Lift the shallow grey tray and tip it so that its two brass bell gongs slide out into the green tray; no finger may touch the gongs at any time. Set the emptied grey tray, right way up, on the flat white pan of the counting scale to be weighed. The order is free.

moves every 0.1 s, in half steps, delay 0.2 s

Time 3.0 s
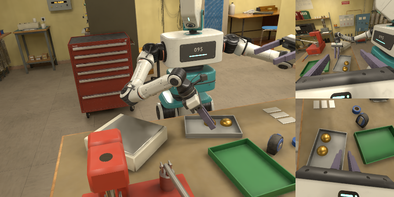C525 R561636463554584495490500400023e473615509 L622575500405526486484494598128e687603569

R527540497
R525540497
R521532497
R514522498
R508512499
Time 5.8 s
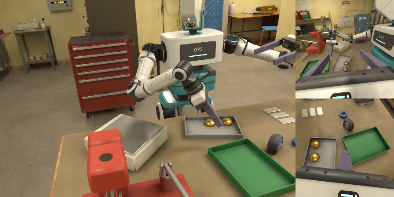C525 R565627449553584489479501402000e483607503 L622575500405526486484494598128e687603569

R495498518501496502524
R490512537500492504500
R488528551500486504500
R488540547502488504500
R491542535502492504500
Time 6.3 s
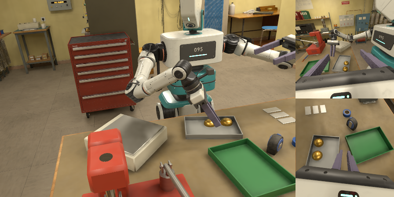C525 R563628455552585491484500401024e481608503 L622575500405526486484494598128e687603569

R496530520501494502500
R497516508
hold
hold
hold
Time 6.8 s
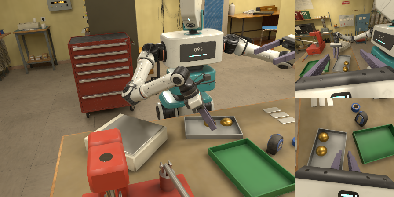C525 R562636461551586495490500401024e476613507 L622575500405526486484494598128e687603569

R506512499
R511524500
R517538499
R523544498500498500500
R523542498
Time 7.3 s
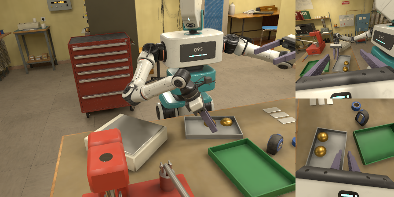C525 R563640461551586495490500401024e476614507 L622575500405526486484494598128e687603569

R517534499
R513522501
R508512499
R502506499
hold
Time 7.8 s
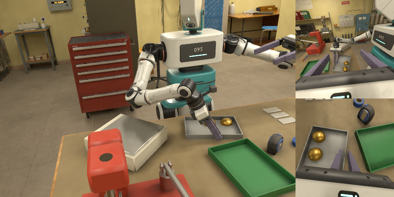C525 R568649461551586496491500400024e480618508 L622575500405526486484494598128e687603569

R500504500500500500476
hold
hold
hold
hold
hold
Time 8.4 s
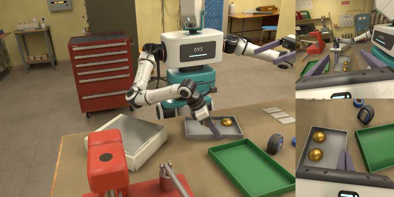C525 R569649461551586495491500400003e480618508 L622575500405526486484494598128e687603569

R498496501
R498484501
R500456500
R499430498
R495416485502504499500e517464479
R489416466502510499500
R482438440502516499500
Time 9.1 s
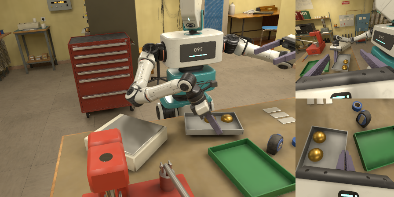C525 R568641461550586495491499400004e480614506 L622575500405526486484494598128e687603569

R475462419500520500500
R470480408500522500500
R469488407500524500500
R470490404496524502500
R469488402495524502500
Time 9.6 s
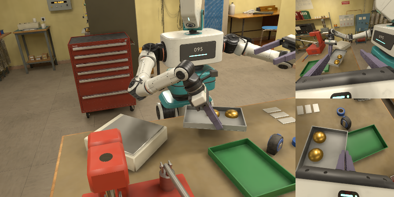C525 R562627443549586487476499403004e485603501 L622575500405526486484494598128e687603569

R467484403492524501500
R467482407488522503500
R472482418489520505500
R476482432489518505500
R484486455493512503500
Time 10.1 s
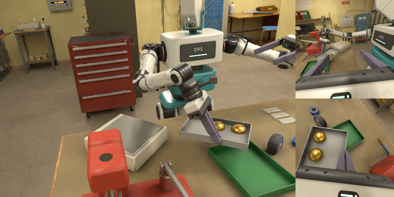C525 R554623416542586471455492411004e492593497 L622575500405526486484494598128e687603569

R492492477496506502500
R499494492
hold
hold
hold
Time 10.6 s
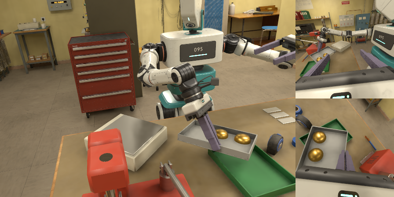C525 R550621405536585462447485416004e497586496 L622575500405526486484494598128e687603569

R499498503504500498500
hold
R500492500500500500500
R501488497495502502500
R499474492488504508500
R496464486482504514500
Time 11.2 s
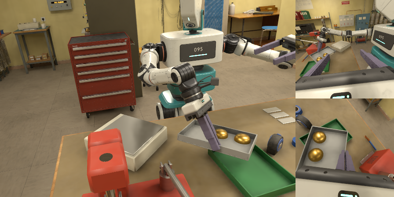C525 R550621405536585463447485416004e498586496 L622575500405526486484494598128e687603569

R496452482478506519500
R499450478477506521500
R501450478478506523500e523480498
R505450478478508525500e532484499
R510454482478506525500e537478499
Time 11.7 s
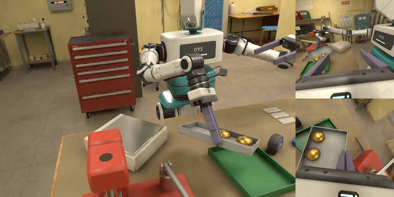C525 R549611400521581445448462424004e497583496 L622575500405526486484494598128e687603569

R512456484478506525500e532476503
R512466484478506525500
R515472485477504526500
R520484491476504524500e515488504
R522496501475502522500e504488500
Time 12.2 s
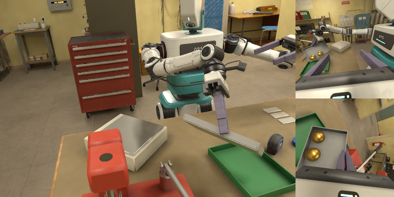C525 R551599395497569428457434439004e507578497 L622575500405526486484494598128e687603569

R524508509475500522500e498494501
R526516515476498524500e504494500
R527512521476498524500e509496500
R528508529478498523500e510494502
R529506531479496521500e514488502
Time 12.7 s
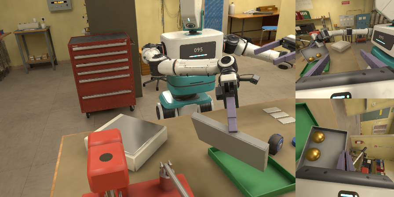C525 R558599395482545413475412460004e509576497 L622575500405526486484494598128e687603569

R528500529480496520500e521484504
R528496529480498520500e529484507
R526494528480498520500e534484507
R526496528482496519500e531490506
R523498527481496517500e532488508
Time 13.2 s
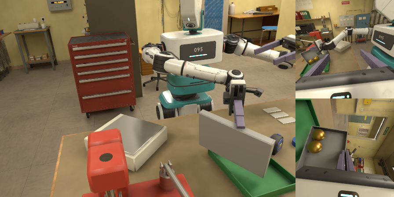C525 R566601402477521405495402480004e514574498 L622575500405526486484494598128e687603569

R523496527481498517500e537492510
R521496523483498516500e540494511
R516498517488498512500e530496508
R509498509493500508500e519496507
Re511496504
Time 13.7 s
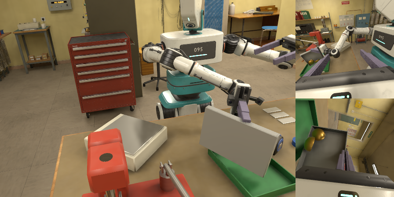C525 R573600409478499402512401498004e523571501 L622575500405526486484494598128e687603569

hold
hold
hold
hold
R500498500499500503500
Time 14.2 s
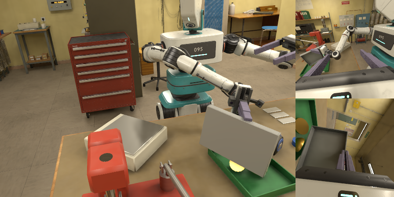C525 R574600411478496402515401501004e526570502 L622575500405526486484494598128e687603569

hold
R500498500498500501500
hold
hold
hold
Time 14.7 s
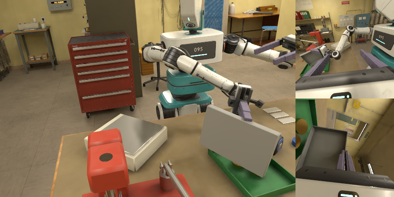C525 R574600410478495402516401501004e526570502 L622575500405526486484494598128e687603569

R499492503499502498500
R498486501499504494500
R494478501501508487500
R487472501501514478500
R477462502501518473500
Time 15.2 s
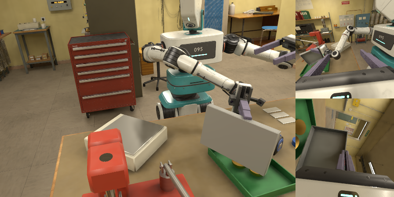C525 R573598410476496403512401501004e526570502 L622575500405526486484494598128e687603569

R468456501501518469500
R459454501501520469500e493464508
R450454501501520469500e490458507
R442458502501520469500
R429468503501520469500
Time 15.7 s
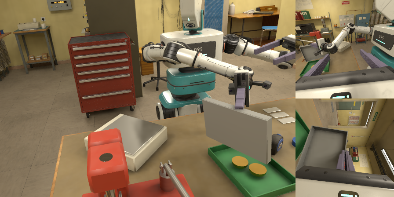C525 R565588411460507409484401499004e526565503 L622575500405526486484494598128e687603569

R422478507499520470500
R416484509501520469500
R413490511501520469500
R407496513501520469500
R407504518501520469500
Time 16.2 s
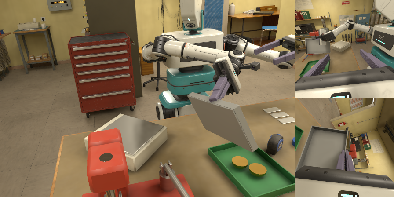C525 R544581413448523418454411504004e514557502 L623575500405526486484494598128e687603569

R408508519501520469500
R410516523502520471500
R411522527502520471500
R415528530501520469500
R414530534503520468500
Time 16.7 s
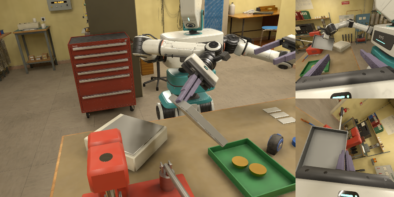C525 R518584418443541428431429513004e492555501 L622575500405526486484494598128e687603569

R418534537503520468500
R419536539501520469500
R421538540502520471500
R423540543504520470500
R425544547503520468500
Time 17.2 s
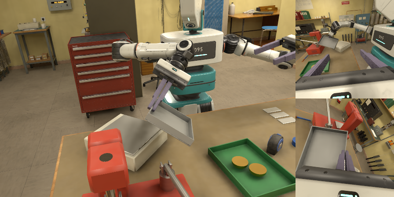C525 R495593428447559439417452527004e469560506 L622575500405526486484494598128e687603569

R426546551501520469500
R429548552502520471500
R433548552502518471500
R437552555503518468500e431528571
R439554556503518468500e439524574
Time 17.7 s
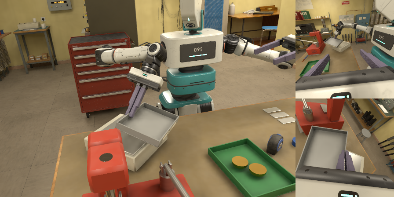C525 R474607442456575450412476542004e447568519 L622575500405526486484494598128e687603569

R440554557503518472500e443530578
R442554557502516475500e449534582
R449544552502510484500
R458534543501504493500
R473528528498502496500
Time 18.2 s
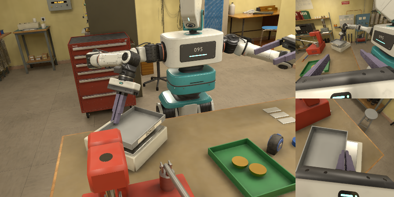C525 R457622457470585457416498555004e430577540 L622575500405526486484494598128e687603569

R485528515499502498500
R494520507
R499510503501500497500
hold
hold
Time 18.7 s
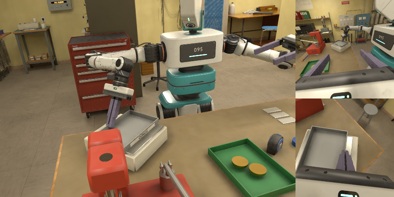C525 R452629463471586458417500556004e426580550 L622575500405526486484494598128e687603569

hold
R500502500500500500524
hold
R501500502
hold
hold
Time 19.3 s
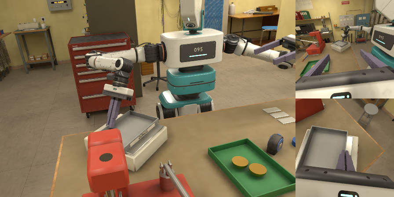C525 R452630463471586457417500556009e426581551 L622575500405526486484494598128e687603569

hold
R501496502
R504488505
R511470515
R519448527
R522430534500500500533
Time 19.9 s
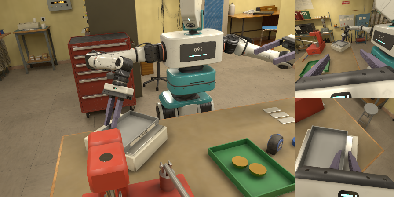C525 R452628463471586458417500556028e426581551 L622575500405526486484494598128e687603569

R525424537
R525424537502500499540
R522430534502500499540
R519446527501500502530
R512468517
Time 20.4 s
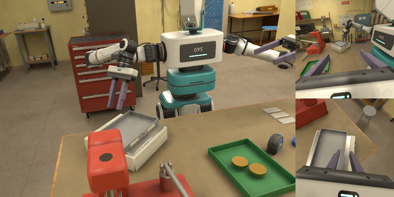C525 R459610472472586457417501556050e426578549 L622575500405526486484494598128e687603569

R505486506
R501496502
hold
hold
hold
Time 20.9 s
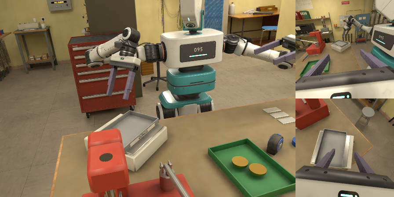C525 R461602477471586458417500556080e427576547 L622575500405526486484494598128e687603569

hold
hold
hold
hold
hold
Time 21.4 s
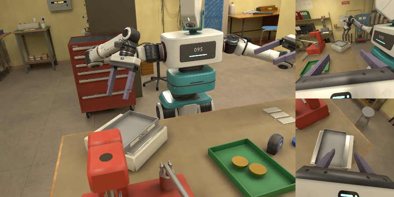C525 R461602477471586458417500556080e427576547 L622575500405526486484494598128e687603569

hold
hold
hold
hold
hold
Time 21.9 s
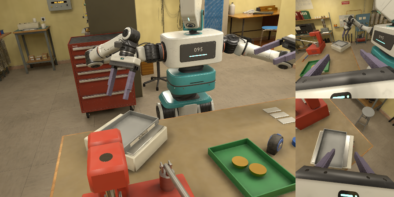C525 R461602477471586458417500556080e427576547 L622575500405526486484494598128e687603569

done
